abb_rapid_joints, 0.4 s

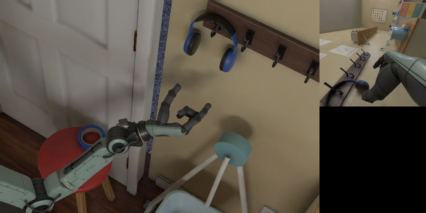R joints -54 22 110 -26 -22 131, 498 557 1032, 9 86 49, 100 -8 -2, 60, tips 20 3 148, 20 112 151, 8 52 89, -13 49 80. Torso joints 352. Camera 800 -314 2243, -24 53 -81, 85 52 8
MoveAbsJ [-53.8,22.3,109.8,-26.2,-21.5,130.8], vmax, fine, tool0;
g_MoveTo 60.3;
Set_thumb [19.6,2.8,148.5];
Set_index [19.8,111.8,151.0];
Set_middle [7.7,52.5,89.4];
Set_ring [-13.5,48.7,80.1];
Set_torso [351.9];

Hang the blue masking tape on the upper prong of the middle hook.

MoveAbsJ [-59.3,12.5,118.3,-29.2,-29.4,124.9], vmax, fine, tool0;
g_MoveTo 39.5;
Set_thumb [19.6,19.2,148.5];
Set_index [19.9,99.3,149.7];
Set_middle [7.7,52.9,89.6];
